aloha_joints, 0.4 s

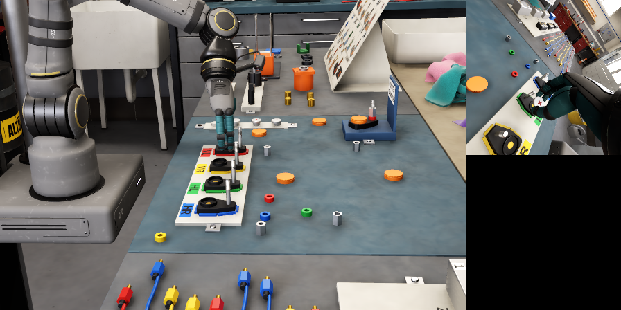R joints -87 -2 -77 119 -41 73 114, 393 -56 87, 0 1 -100, 3 -100 -1, 18, tips 13 23 105, 20 53 105, 6 54 105. Torso joints 470. Base. Camera 504 -1091 469, -9 93 -37, 100 8 -4
[-1.515, -0.040, -1.352, 2.075, -0.709, 1.265, 1.990, 0.22, 0.013, 0.023, 0.105, 0.020, 0.053, 0.105, 0.006, 0.054, 0.105, 0.470, 0.000, 0.000, 0.000]

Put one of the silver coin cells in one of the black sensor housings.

[-1.463, -0.171, -1.332, 2.213, -0.860, 1.240, 2.126, 0.03, 0.014, 0.033, 0.102, 0.019, 0.047, 0.104, 0.005, 0.049, 0.103, 0.470, 0.000, 0.000, 0.000]
